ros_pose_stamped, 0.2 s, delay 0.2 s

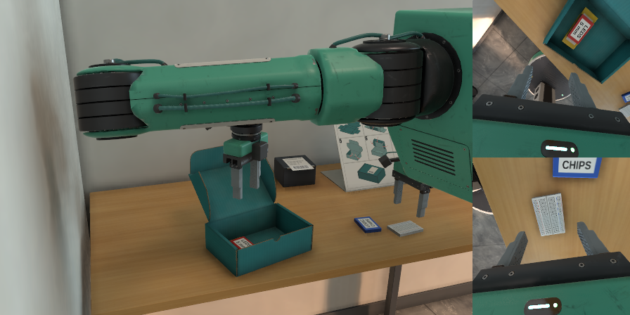R 358 -214 75, 0 -1 -100, 99 -13 0, 81. L 397 296 228, 0 0 -100, 43 -90 0, 59. Base. Camera -419 788 649, 82 -47 -34, -50 -87 0
right_pose: {position: {x: 0.3577, y: -0.2136, z: 0.0746}, orientation: {x: 0.751, y: 0.661, z: -0.002, w: 0.002}}
right_gripper: {position: 0.0812}
left_pose: {position: {x: 0.3974, y: 0.2963, z: 0.2283}, orientation: {x: 0.975, y: 0.222, z: -0.001, w: 0.000}}
left_gripper: {position: 0.0590}
base: {forward: 0.0000, left: 0.0000, turn_left: 0.000}

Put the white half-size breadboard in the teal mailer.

right_pose: {position: {x: 0.3564, y: -0.2078, z: 0.0313}, orientation: {x: 0.754, y: 0.656, z: -0.002, w: 0.002}}
left_pose: {position: {x: 0.3974, y: 0.2961, z: 0.2284}, orientation: {x: 0.975, y: 0.221, z: -0.001, w: 0.000}}
base: {forward: -0.0001, left: 0.0001, turn_left: 0.000}
